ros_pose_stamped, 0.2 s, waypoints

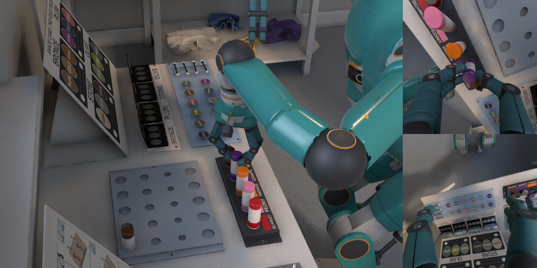R 385 -49 256, 0 0 -100, 0 100 0, 126, tips 0 -75 146, 12 74 147, -12 74 147. L 435 224 73, -4 1 -100, 94 -33 -5, 15, tips 0 18 145, 12 -14 146, -12 -16 146. Camera 518 1133 816, -1 -80 -60, -100 1 0
right_pose: {position: {x: 0.3849, y: -0.0485, z: 0.2557}, orientation: {x: -0.001, y: -1.000, z: 0.000, w: 0.000}}
right_gripper: {position: 0.1261}
right_thumb: {thumb_x: 0.0000, thumb_y: -0.0749, thumb_z: 0.1456}
right_index: {index_x: 0.0115, index_y: 0.0736, index_z: 0.1467}
right_middle: {middle_x: -0.0115, middle_y: 0.0736, middle_z: 0.1467}
left_pose: {position: {x: 0.4353, y: 0.2236, z: 0.0731}, orientation: {x: -0.816, y: -0.577, z: 0.014, w: 0.018}}
left_gripper: {position: 0.0154}
left_thumb: {thumb_x: 0.0000, thumb_y: 0.0178, thumb_z: 0.1447}
left_index: {index_x: 0.0115, index_y: -0.0139, index_z: 0.1462}
left_middle: {middle_x: -0.0115, middle_y: -0.0156, middle_z: 0.1460}

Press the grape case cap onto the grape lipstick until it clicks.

right_pose: {position: {x: 0.3848, y: -0.0485, z: 0.2556}, orientation: {x: -0.001, y: -1.000, z: 0.000, w: 0.000}}
left_pose: {position: {x: 0.4353, y: 0.2235, z: 0.0698}, orientation: {x: -0.816, y: -0.578, z: 0.016, w: 0.018}}
left_gripper: {position: 0.0012}
left_thumb: {thumb_x: 0.0000, thumb_y: -0.0093, thumb_z: 0.1307}
left_index: {index_x: 0.0115, index_y: 0.0082, index_z: 0.1362}
left_middle: {middle_x: -0.0115, middle_y: 0.0056, middle_z: 0.1360}
